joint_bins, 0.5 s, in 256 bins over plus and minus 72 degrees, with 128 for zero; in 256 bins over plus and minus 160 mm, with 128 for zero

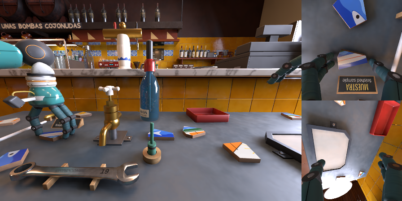R joints 32 91 10 131 77 -94 36, 441 -383 159, 41 -15 -90, 90 24 37, 126, tips 0 -75 146, 12 74 147, -12 74 147. L joints 61 72 -32 106 -102 97 131, 482 324 17, 0 1 -100, 4 100 1, 85, tips 0 51 146, 12 -51 147, -12 -50 147. Torso joints 404. Base. Camera 192 2 185, 98 2 -21, 2 -100 0

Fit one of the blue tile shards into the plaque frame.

128 128 128 128 128 128 128 255 128 128 128 128 128 128 128 128 128 128 128 128 128 128 128 128 154 128 124 127 128 131 128 128 131 128 128 128 128 128
